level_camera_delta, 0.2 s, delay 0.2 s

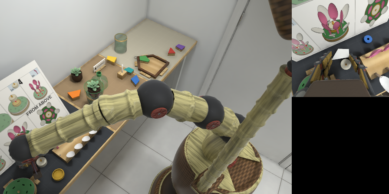R -360 916 426, -23 92 32, 82 0 57, 63. Camera 950, 8 76 65, 99 -10 0

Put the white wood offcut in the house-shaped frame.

R507403509498498500492
